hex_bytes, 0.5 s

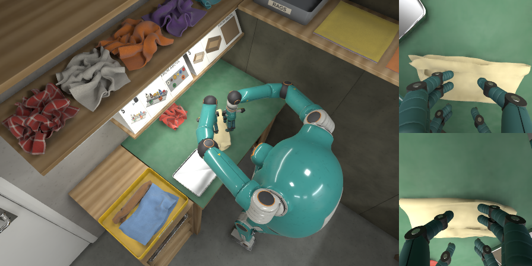R 177 1364 863, -7 99 -7, 30 -5 -95, 44, tips 0 -31 146, 12 30 146, -12 30 146. L 92 1361 843, 10 100 -1, -28 4 96, 43, tips 0 31 145, 12 -30 147, -12 -30 147. Base. Camera 1422, 1 86 51, 100 -1 0

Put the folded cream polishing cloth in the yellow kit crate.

7E67DB884800800800A6F8008008008008008008008008007E07F8886800800800A7C800800800800800800800800800800800800
